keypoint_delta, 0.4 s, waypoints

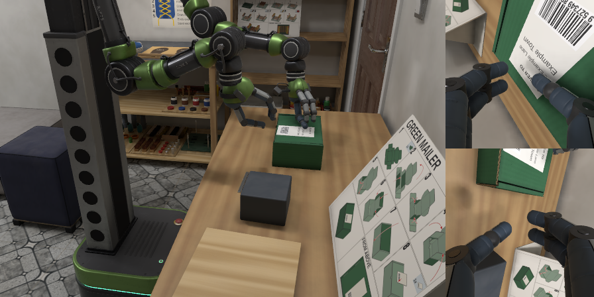R 114 405 1005, 69 72 10, 71 -69 12, 18, tips 0 -18 145, 12 17 147, -12 17 146. L 258 465 1133, 17 65 -74, -14 76 63, 27, tips 0 23 146, 12 -21 147, -12 -21 146. Base. Camera 1378, -1 44 90, 100 1 0

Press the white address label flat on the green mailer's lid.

R500500500503498501497504500t500501500i500500500m500500500 L500510500501497496500503502t500498499i500500500m500500500 B500500500
